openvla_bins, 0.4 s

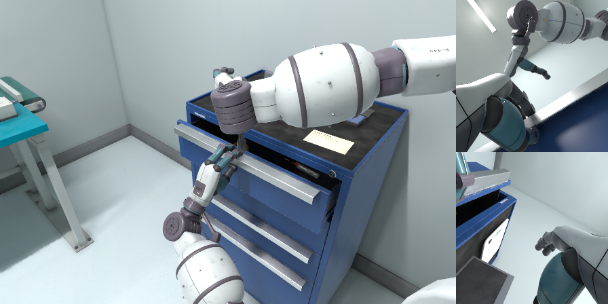R 68 -184 817, 65 -33 69, -76 -37 54, 119, tips 22 -25 146, 30 141 147, 6 141 148. L 24 19 893, 66 -52 55, 8 77 63, 8, tips 21 -49 152, 30 -77 154, 6 -78 154. Camera 1327, 0 -82 -57

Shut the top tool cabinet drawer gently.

128 128 128 128 128 128 254 128 128 128 128 128 128 128 128 128 152 113 150 128 128 128 0 128 128 128 128 128 128 128 128 128
